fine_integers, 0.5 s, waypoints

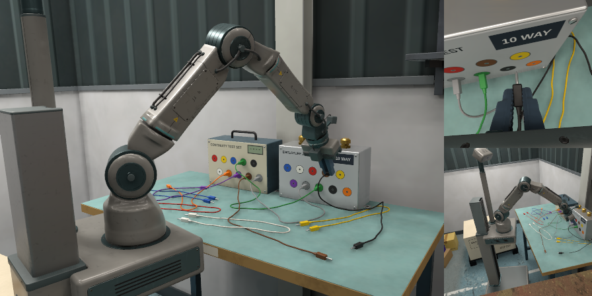R 699 -107 143, 50 4 -86, 7 -100 0, 11. Base. Camera -335 -818 450, 63 76 -18, 77 -64 -4
69922,-10680,14286,-30138,-1107,-8117,1074,0,0,0

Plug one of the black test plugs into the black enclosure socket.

71056,-9526,7401,-29578,-3112,-7984,0,2,0,3
